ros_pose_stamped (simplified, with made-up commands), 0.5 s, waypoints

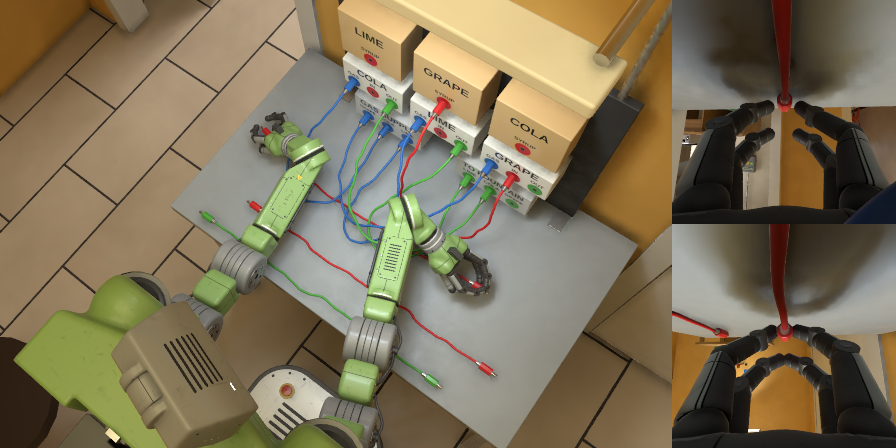R 588 -202 50, -1 -83 -56, 100 -1 0, 12, tips 19 -13 146, 18 16 146, -18 6 143, -18 -6 144. L 630 471 35, 18 80 -57, -98 22 0, 21, tips 18 19 147, 18 -19 147, -18 -19 147, -18 19 147. Base. Camera 131 -306 1571, 24 28 -93, 60 -79 -9
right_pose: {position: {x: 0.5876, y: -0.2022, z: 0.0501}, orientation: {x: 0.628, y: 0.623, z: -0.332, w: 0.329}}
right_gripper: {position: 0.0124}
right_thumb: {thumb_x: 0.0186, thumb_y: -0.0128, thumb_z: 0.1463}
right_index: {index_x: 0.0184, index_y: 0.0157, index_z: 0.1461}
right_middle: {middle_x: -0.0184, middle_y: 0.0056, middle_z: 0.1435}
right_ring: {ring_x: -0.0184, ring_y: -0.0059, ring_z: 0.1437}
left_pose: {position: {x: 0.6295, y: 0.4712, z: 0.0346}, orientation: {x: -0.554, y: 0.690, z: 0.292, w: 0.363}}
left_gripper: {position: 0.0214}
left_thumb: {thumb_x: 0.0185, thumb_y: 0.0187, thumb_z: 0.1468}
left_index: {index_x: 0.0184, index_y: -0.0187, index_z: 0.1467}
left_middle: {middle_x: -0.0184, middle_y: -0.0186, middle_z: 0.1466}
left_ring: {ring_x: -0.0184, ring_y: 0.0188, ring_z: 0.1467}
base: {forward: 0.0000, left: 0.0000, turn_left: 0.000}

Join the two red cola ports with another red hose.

right_pose: {position: {x: 0.5878, y: -0.2021, z: 0.0502}, orientation: {x: 0.628, y: 0.623, z: -0.332, w: 0.328}}
right_gripper: {position: 0.0000}
right_thumb: {thumb_x: 0.0186, thumb_y: -0.0011, thumb_z: 0.1411}
right_index: {index_x: 0.0204, index_y: -0.0014, index_z: 0.1391}
right_middle: {middle_x: -0.0184, middle_y: -0.0026, middle_z: 0.1393}
right_ring: {ring_x: -0.0184, ring_y: 0.0030, ring_z: 0.1397}
left_pose: {position: {x: 0.6296, y: 0.4702, z: 0.0255}, orientation: {x: -0.553, y: 0.689, z: 0.293, w: 0.366}}
left_gripper: {position: 0.0177}
left_thumb: {thumb_x: 0.0183, thumb_y: 0.0158, thumb_z: 0.1468}
left_index: {index_x: 0.0184, index_y: -0.0156, index_z: 0.1466}
left_middle: {middle_x: -0.0184, middle_y: -0.0157, middle_z: 0.1466}
left_ring: {ring_x: -0.0184, ring_y: 0.0158, ring_z: 0.1467}
base: {forward: 0.0001, left: 0.0000, turn_left: 0.000}
